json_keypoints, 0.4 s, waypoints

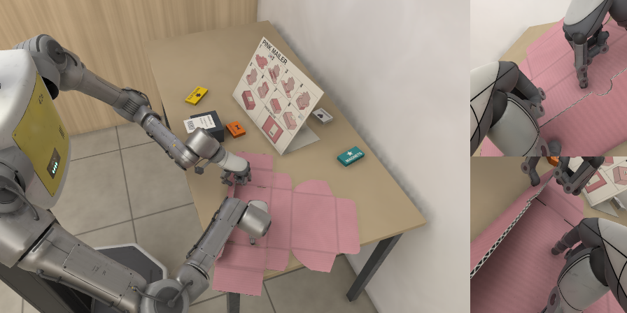R 626 -37 814, 1 1 -100, 28 96 1, 73, tips 9 -11 133, 16 111 134, 7 47 80, -11 43 72. L 601 103 849, 10 -2 -99, -95 28 -10, 12, tips 14 -19 122, 22 -45 69, 7 -47 80, -11 -43 72. Base. Camera 483 -653 1884, 9 65 -75, 99 -13 0
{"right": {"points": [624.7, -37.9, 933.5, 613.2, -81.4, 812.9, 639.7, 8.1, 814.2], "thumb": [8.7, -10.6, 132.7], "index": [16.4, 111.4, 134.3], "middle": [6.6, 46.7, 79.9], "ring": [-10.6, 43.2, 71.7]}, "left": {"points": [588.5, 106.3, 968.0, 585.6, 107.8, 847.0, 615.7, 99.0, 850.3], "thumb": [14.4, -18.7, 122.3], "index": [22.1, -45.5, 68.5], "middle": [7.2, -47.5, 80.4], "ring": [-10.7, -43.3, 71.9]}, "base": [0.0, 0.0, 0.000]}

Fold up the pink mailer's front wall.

{"right": {"points": [621.8, -39.1, 914.7, 610.8, -76.8, 794.7, 632.3, -1.2, 794.7], "thumb": [10.6, 5.1, 136.7], "index": [20.6, 97.5, 138.0], "middle": [6.6, 46.6, 79.8]}, "left": {"points": [547.6, 167.4, 966.7, 552.3, 165.2, 845.8, 579.4, 152.4, 850.9], "thumb": [14.5, -19.4, 122.3], "index": [22.3, -44.9, 68.9], "middle": [7.2, -47.0, 79.9], "ring": [-10.7, -43.3, 72.1]}, "base": [-0.2, 0.0, 0.000]}
